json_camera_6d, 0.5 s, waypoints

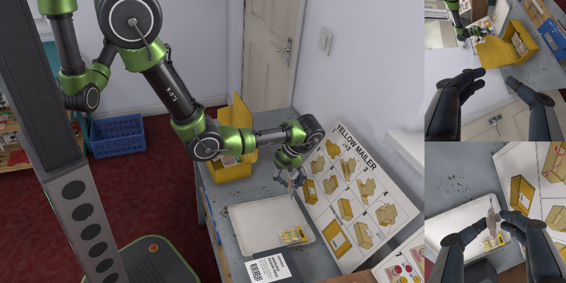R 272 145 1186, 22 76 61, 98 -14 -17, 16, tips 0 -17 144, 12 15 146, -12 16 146. L -195 -265 1364, 81 58 -9, -27 49 83, 34, tips 0 26 145, 12 -25 147, -12 -25 147. Base. Camera 977, -3 -77 -63
{"right": {"position": [0.272, 0.145, 1.186], "rotation": [0.042, -0.632, 0.774, 0.976, -0.141, -0.168], "gripper": 0.016, "thumb": [0.000, -0.017, 0.144], "index": [0.012, 0.015, 0.146], "middle": [-0.012, 0.016, 0.146]}, "left": {"position": [-0.195, -0.265, 1.364], "rotation": [-0.525, 0.648, -0.552, -0.266, 0.492, 0.829], "gripper": 0.034, "thumb": [0.000, 0.026, 0.145], "index": [0.012, -0.025, 0.147], "middle": [-0.012, -0.025, 0.147]}, "base": [0.000, 0.000, 0.000]}

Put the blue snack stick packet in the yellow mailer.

{"right": {"position": [0.178, 0.111, 1.157], "rotation": [-0.062, -0.640, 0.766, 0.914, -0.344, -0.214], "gripper": 0.001, "thumb": [0.000, -0.004, 0.139], "index": [0.012, 0.003, 0.142], "middle": [-0.012, 0.003, 0.141]}, "left": {"position": [-0.196, -0.265, 1.364], "rotation": [-0.525, 0.648, -0.552, -0.265, 0.492, 0.829], "gripper": 0.034, "thumb": [0.000, 0.026, 0.145], "index": [0.012, -0.024, 0.147], "middle": [-0.012, -0.025, 0.146]}, "base": [0.000, 0.000, 0.000]}
